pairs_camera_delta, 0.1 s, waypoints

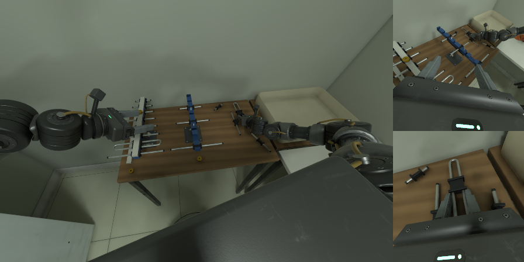R 295 -94 907, -12 -34 93, 99 -11 8, 32. L -187 -37 486, 59 -17 79, 72 55 -42, 80. Base. Head -21 53. Camera 684, 0 -60 -80

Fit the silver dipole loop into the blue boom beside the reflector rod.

R: position x=-11 y=-18 z=-32 rotation rx=+0.0 ry=-3.4 rz=-4.5 grip=-10 | L: position x=+0 y=+0 z=+0 rotation rx=-0.1 ry=-0.5 rz=-0.3 | base forward=+0 left=+0 turn_left=+0.0 | head pan=+0.7 tilt=+0.1
